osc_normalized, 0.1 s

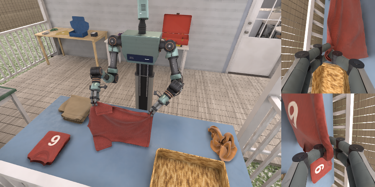R 618 -194 1088, 72 20 -67, 68 1 73, 0, tips 0 -6 146, 12 6 147, -12 5 147. L 615 193 1086, 61 -55 -57, -68 0 -73, 0, tips 0 4 145, 12 -3 147, -12 -1 146. Base. Camera 1315 284 1761, -78 -18 -59, -23 97 1

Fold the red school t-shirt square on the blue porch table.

[-0.061, -0.001, -0.057, 0.006, 0.011, 0.007, 1.00, 0.000, 0.000, 0.000, 0.000, 0.000, 0.000, 0.000, 0.000, 0.000, -0.061, 0.001, -0.058, -0.001, 0.011, -0.001, 1.00, 0.000, 0.000, 0.000, 0.000, 0.000, 0.000, 0.000, 0.000, 0.000, 0.000, 0.000, 0.000]
